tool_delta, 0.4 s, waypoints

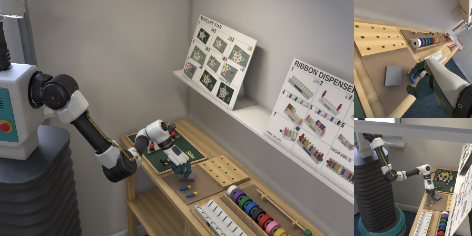R 31 1093 1451, 0 100 0, 88 0 -48, 26, tips 15 26 124, 23 67 126, 6 67 125, -10 40 66, -22 39 59. Base. Camera 1160, 1 49 87, 100 -1 0

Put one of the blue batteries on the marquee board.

R457580516500499557501t500500500i500500500m500500500r500500500l500500500
